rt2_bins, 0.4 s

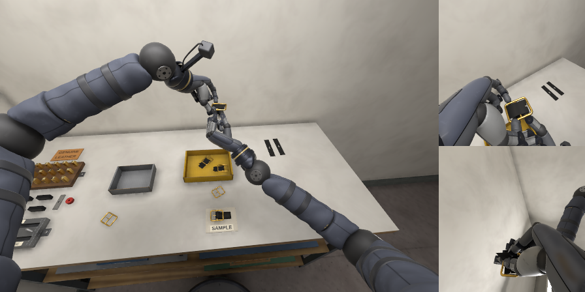R 583 5 304, 83 5 56, -4 100 -3, 0, tips 14 39 125, 17 52 126, 6 45 65, -10 42 58, -21 41 53. L 589 12 317, -9 -46 -88, -99 14 2, 21, tips 18 -21 107, 17 -70 108, 7 -45 63, -10 -43 56, -22 -42 51. Base. Head 0 46. Camera 130 1 620, 69 0 -72, 0 -100 0

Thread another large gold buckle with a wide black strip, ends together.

0 130 128 128 128 128 135 255 128 128 128 128 128 128 128 128 128 128 128 128 128 128 128 128 128 128 128 128 128 240 127 128 128 128 128 128 128 128 128 128 128 128 128 128 128 128 128 128 128 128
